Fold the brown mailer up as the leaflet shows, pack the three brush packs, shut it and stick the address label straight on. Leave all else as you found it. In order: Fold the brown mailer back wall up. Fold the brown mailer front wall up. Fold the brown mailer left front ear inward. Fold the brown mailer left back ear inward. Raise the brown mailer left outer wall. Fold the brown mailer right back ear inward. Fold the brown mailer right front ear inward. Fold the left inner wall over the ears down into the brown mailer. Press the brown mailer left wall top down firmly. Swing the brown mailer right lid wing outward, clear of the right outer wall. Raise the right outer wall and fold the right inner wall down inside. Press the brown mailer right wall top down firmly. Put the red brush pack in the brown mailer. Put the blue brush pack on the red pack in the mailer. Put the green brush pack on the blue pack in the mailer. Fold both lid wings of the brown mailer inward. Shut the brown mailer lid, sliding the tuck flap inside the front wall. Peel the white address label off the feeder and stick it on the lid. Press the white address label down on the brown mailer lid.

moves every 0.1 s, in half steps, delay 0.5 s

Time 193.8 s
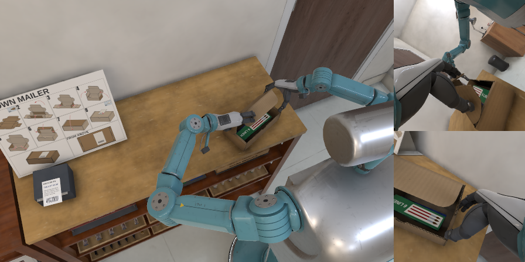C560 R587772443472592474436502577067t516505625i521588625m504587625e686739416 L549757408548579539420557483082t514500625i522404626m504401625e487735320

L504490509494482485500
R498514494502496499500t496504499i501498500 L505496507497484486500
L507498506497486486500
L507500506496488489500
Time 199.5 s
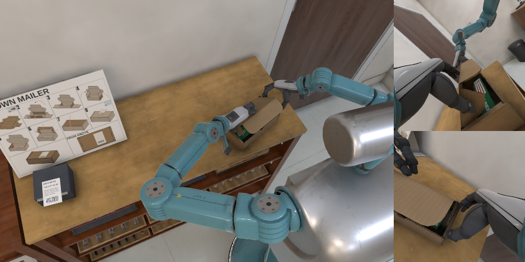C560 R587772443472593474433501574066t515506624i521587625m504587625e686739416 L554761413535585539434552446086t516503624i521402625m504403625e482722324

hold
hold
R499508498497504497500t500501500
R499504498497508497500 L503502501499500503500i501503501
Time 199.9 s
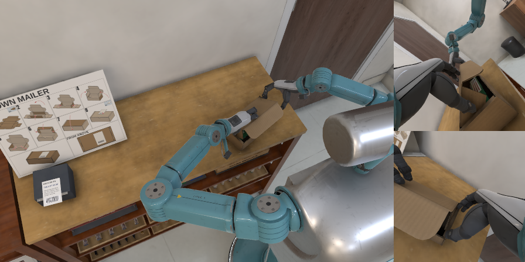C560 R587772443472592474433501574066t515506624i521587625m504587625e686739416 L555764412532586541428550452085t516503625i521403625m504403625e482723323

R499502498 L504494500489498511500
R498502501497506499500i500501500e497494503 L504486500478494521500
L503482503471488530500e505456545
R499504498499504498500 L504482505467482532500t499500500i501501500e514468554
R499506498 L505482507463478531500t500502500
R499510496500502500500t501500500 L507482508461474528500i501500500
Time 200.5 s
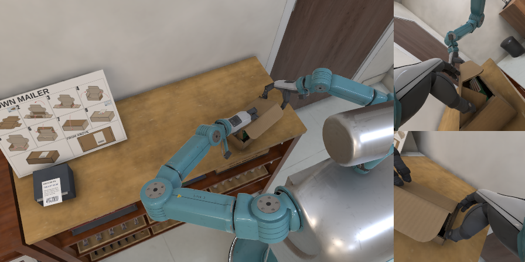C560 R587772442472592474436502577066t515506624i521588625m504587625e685739415 L555764411530587540427548451085t515503624i521403625m504403625e482720325

R499512496500502500500 L512484508462470523500i500499500
R499512496i500499500 L514488510461466517500
L515494511466462511500i499499500
L518498514471460507500i499499500
